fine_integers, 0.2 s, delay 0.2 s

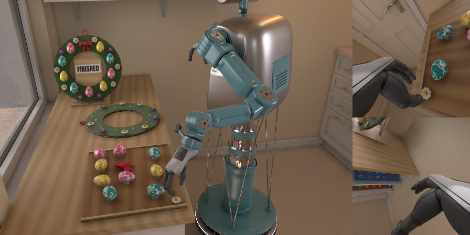R 442 -203 202, 0 0 -100, 100 0 0, 96, tips 15 -12 123, 21 106 124, 4 106 125. L -105 659 75, 0 0 -100, 6 -100 0, 38, tips 15 -20 124, 24 -73 125, 7 -74 125. Base. Camera -621 1267 719, 58 -69 -44, -77 -64 -1
44216,-20269,20156,22206,22222,-7,9600,1503,-1202,12308,2122,10564,12425,404,10633,12533,-10537,65888,7500,31370,923,42,3807,1504,-2028,12413,2396,-7313,12548,662,-7359,12539,0,0,0

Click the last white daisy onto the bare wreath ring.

44215,-20268,20166,22204,22220,-5,9600,1500,-1198,12308,2123,10560,12426,403,10630,12534,-10331,65809,4910,32077,932,-78,2780,1504,-2528,12413,2396,-6813,12548,662,-6859,12539,-1,2,0
